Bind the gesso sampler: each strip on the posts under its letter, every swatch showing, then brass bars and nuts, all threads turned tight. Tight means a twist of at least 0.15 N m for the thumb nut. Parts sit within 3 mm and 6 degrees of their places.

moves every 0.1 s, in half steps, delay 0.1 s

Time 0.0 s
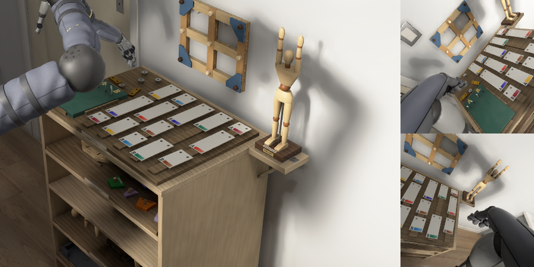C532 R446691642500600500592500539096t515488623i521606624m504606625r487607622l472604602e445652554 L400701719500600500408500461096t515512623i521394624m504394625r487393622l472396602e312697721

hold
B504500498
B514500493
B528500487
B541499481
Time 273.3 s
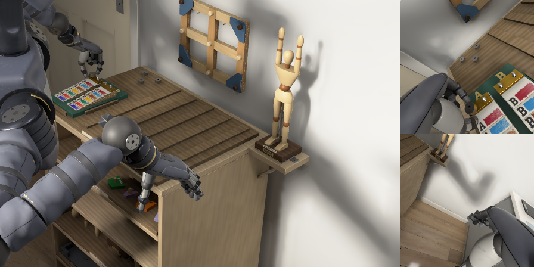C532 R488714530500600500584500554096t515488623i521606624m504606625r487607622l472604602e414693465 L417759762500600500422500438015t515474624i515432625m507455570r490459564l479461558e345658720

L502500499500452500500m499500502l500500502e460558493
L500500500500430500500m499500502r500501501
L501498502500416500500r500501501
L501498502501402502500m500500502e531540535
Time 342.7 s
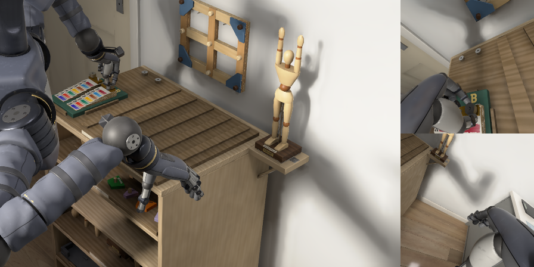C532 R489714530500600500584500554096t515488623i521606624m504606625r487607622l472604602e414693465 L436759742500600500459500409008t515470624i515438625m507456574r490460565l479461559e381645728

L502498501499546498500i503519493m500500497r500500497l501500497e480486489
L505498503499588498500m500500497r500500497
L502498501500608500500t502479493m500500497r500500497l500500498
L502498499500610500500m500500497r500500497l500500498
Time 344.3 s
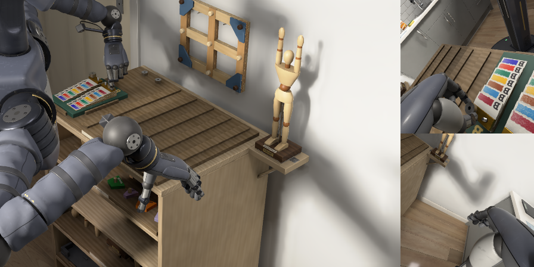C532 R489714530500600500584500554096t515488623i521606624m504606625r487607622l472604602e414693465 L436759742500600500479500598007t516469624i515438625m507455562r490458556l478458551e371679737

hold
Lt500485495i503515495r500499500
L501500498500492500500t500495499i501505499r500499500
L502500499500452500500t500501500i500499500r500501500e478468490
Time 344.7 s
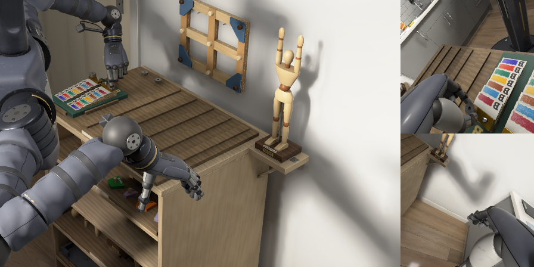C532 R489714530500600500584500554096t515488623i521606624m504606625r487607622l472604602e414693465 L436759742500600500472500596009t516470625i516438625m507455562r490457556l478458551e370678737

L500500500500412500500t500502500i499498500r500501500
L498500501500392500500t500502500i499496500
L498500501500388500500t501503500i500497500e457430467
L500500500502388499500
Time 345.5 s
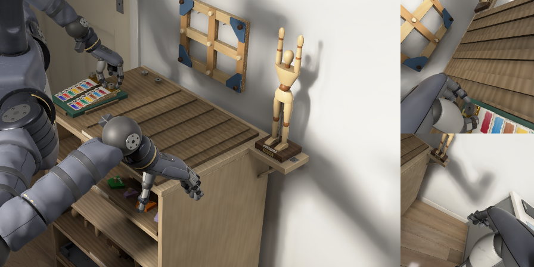C532 R488714530500600500584500554096t515488623i521606624m504606625r487607622l472604602e414693465 L436759742500600499403500476015t516474625i515433626m507456567r490460559l478459552e365648726

L502500499502390499500m499500502l501501506
L499500502502390499500m500500502r500500502e582478503
L497500503500398500500m500500502r500500502l501501503
L496502501501436502500r500500502l500500502
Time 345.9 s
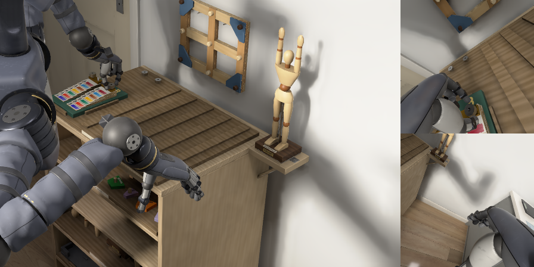C532 R489714530500600500584500554096t515488623i521606624m504606625r487607622l472604602e414693465 L436759742500600500456500410016t515474625i515432626m506456571r490460564l479461558e382643726

L498502499501478502500m500500502r500500502l500500501
Lm500500502r500500502l500500501
Lm500500502
Lt500495500i500505500m500501502
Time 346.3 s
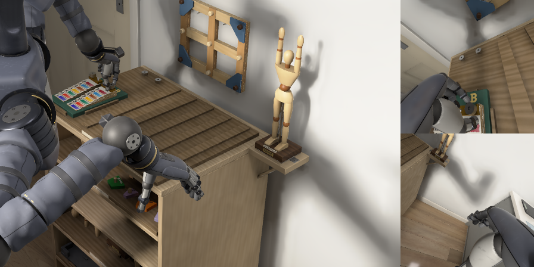C532 R489714530500600500584500554096t515488623i521606624m504606625r487607622l472604602e414693465 L436759742500600500460500409016t515474625i515432626m506456572r490460566l479461560e383643727

Lt500494500
Lt500498500i500501500m500500501
Lt500494498i500506498r500500499l500500499
L500498500500502500500t501489497i501511497m500500497r500500497l500500497
Lt501485496i502514496l501500497
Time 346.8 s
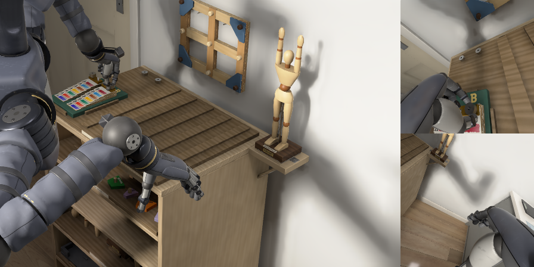C532 R489714530500600500584500554096t515488623i521606624m504606625r487607622l472604602e414693465 L436759742500600500459500409008t515470624i515437625m506456573r490460565l479461558e383643727

L501500502500508500500t501486496m500500497r500500497
L502498501499544498500t501485496i502513496m500500497r500500497l501499498
L502498501499582498500m500500497l500500498e453494489
L502498501502600499500m500500497r500500497l500500498
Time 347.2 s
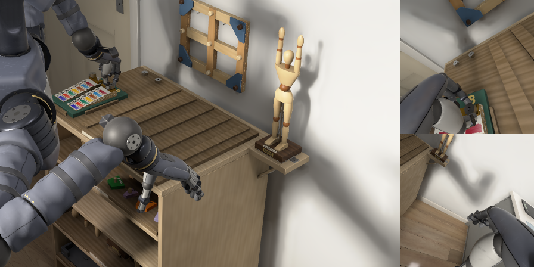C532 R489714530500600500584500554096t515488623i521606624m504606625r487607622l472604602e414693465 L436759742500600500432500426008t515470625i515439625m507456569r490460561l479460555e378643726

L500500500502604499500m500500497l500500498
L502500499500604500500t500486496i502511497m500500497r500499497l500499498
L502500499500604500500i502510497m500500497l500499498
L502500499500604500500t499488496m500500497l500499498
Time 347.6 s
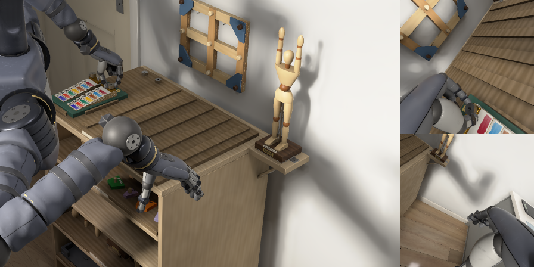C532 R489714530500600500584500554096t515488623i521606624m504606625r487607622l472604602e414693465 L436759742500600501400500495007t517470625i516438625m507456565r490459558l479460553e361653726

L502500499500604500500t498489497i501509497m500499498r499499498
L502500499498604501500t497490497i501509497l500499499
L503500497498602501500t497489497i502510497m500499499r500499499
L503500497500602500500t496487496i502512496r500498499
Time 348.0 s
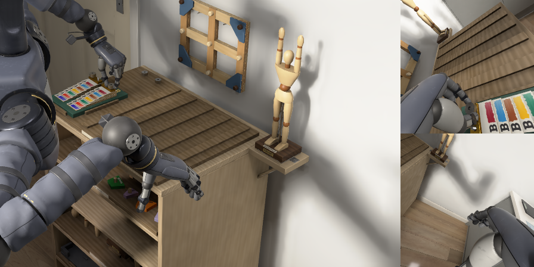C532 R489714530500600500584500554096t515488623i521606624m504606625r487607622l472604602e414693465 L436759742500600501432500573008t519469624i515438625m507455563r490458556l478458551e362667732

L501500498500596500500t496486496i503513496
L502500499498562501500i502514495
Lt495486495
Lt493487495
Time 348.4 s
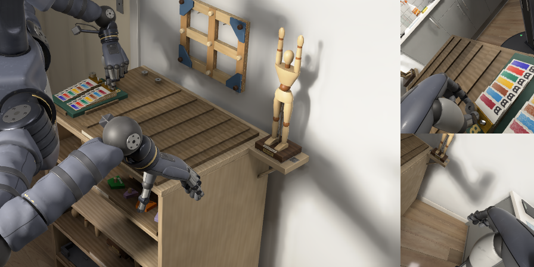C532 R489714530500600500584500554096t515488623i521606624m504606625r487607622l472604602e414693465 L436759742500600500463500593007t520468624i515437625m507455563r490457556l478458551e368676736

hold
Lt494490497i502511497
Lt498496499i500504499
Lt500501500i500499500
Lt500502500i500498500
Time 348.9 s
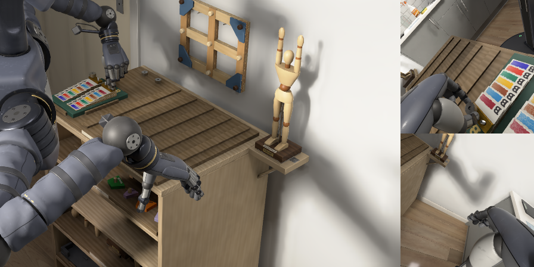C532 R489714530500600500584500554096t515488623i521606624m504606625r487607622l472604602e414693465 L436759742500600500463500593009t520470624i515436625m507455563r490457556l478458551e368676736

Lt500503500i500497500
Lt500503500i500496500
Lt497504500i500496500m500501505r500502504l501502502
Lt496503500m500501506l501503503
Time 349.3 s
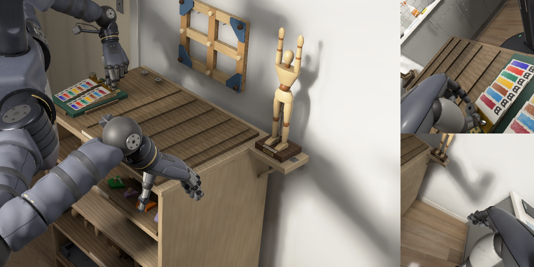C532 R489714530500600500584500554096t515488623i521606624m504606625r487607622l472604602e414693465 L436759742500600500463500593015t519474624i515432625m507455564r490458557l478459552e368676736

Lm500500506r500502507l500502505
Lt498501500m499500506r500500504
Lm499500502r500500502l500500503
L499498498m500500502r500500502
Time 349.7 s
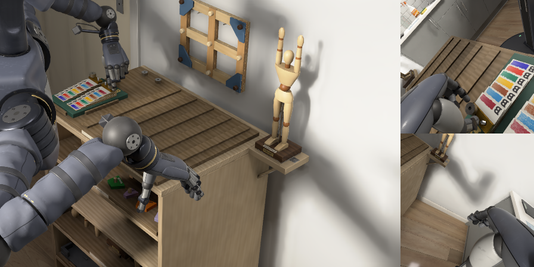C532 R489714530500600500584500554096t515488623i521606624m504606625r487607622l472604602e414693465 L436759742500600500463500593017t516475624i515431625m506456571r490459563l478461557e368676736

L499496498t499500500m500500502l501500502
Lr500500502
Lm500500502r500500502l500500502
Ll500500501
Lm500500501
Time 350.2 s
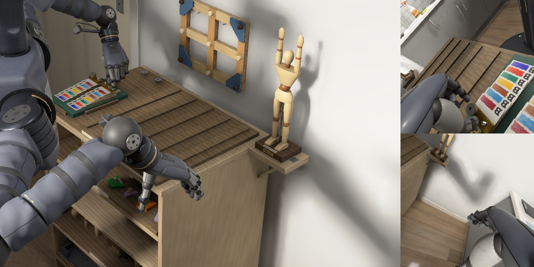C532 R489714530500600500584500554096t515488623i521606624m504606625r487607622l472604602e414693465 L436759742500600500463500593017t515476624i515431625m506456574r490459566l479461559e368676736

hold
hold
L498500501
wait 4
Le504494501
Le513480500
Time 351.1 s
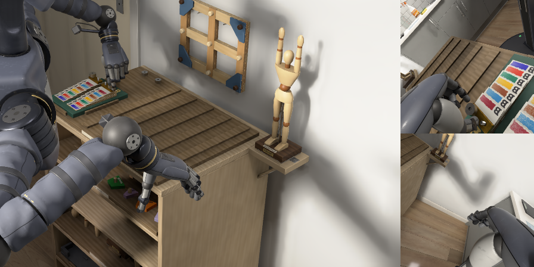C532 R489714530500600500584500554096t515488623i521606624m504606625r487607622l472604602e414693465 L436759742500600500463500593017t515476624i515431625m506456574r490459566l479461559e368675736

hold
L500500500e515480500
Le518472499
Le520470498
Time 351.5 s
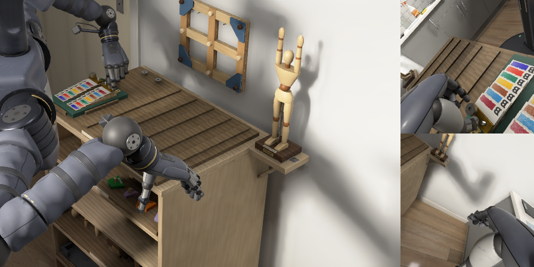C532 R489714530500600500584500554096t515488623i521606624m504606625r487607622l472604602e414693465 L436759742500600500463500593017t515476624i515431625m506456574r490459566l479461559e371670736

Le520472498
Le522472498
Le526470497
Le528470496
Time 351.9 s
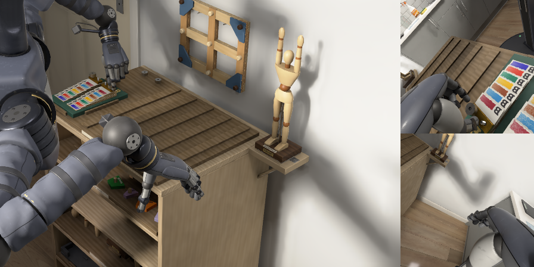C532 R489714530500600500584500554096t515488623i521606624m504606625r487607622l472604602e414693465 L436759742500600500463500593017t515476624i515431625m506456574r490459566l479461559e377664735

Le530470495
Le534470494
Le536472494
Le537472491
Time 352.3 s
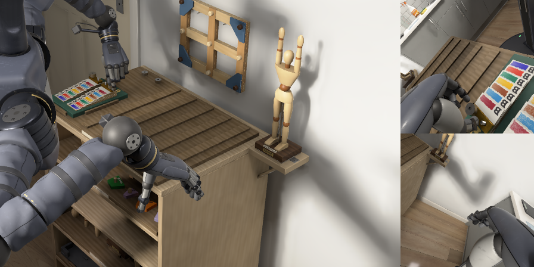C532 R489714530500600500584500554096t515488623i521606624m504606625r487607622l472604602e414693465 L436759742500600500463500593017t515476624i515431625m506456574r490459566l479461559e384658734

Le541472490
Le543474490
Le543476490
L500498500t500502500i500498500e539482491
